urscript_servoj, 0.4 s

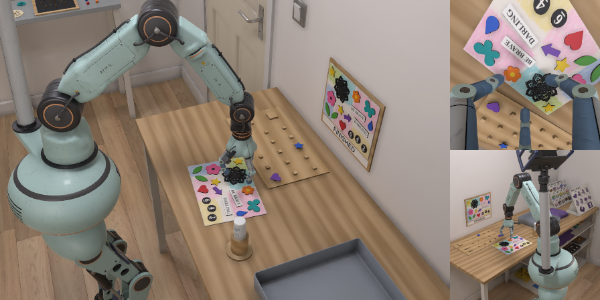R joints 35 41 102 6 32 -120, 402 -298 871, 0 -1 -100, 18 98 -1, 76, tips 0 -47 147, 40 23 146, -39 23 146. Torso joints 308. Base. Camera -369 -1191 1968, 47 60 -65, 78 -62 -1
servoj([0.6184, 0.7103, 1.7885, 0.0967, 0.5609, -2.0873])
rq_move(118)
set_thumb([0.000, -0.047, 0.147])
set_index([0.040, 0.023, 0.146])
set_middle([-0.039, 0.023, 0.146])
set_torso([0.308])
set_base([0.000, 0.000, 0.0000])

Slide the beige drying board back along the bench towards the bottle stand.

servoj([0.4429, 0.7184, 1.7109, 0.0800, 0.6276, -1.6003])
set_thumb([0.000, -0.046, 0.147])
set_middle([-0.040, 0.023, 0.146])
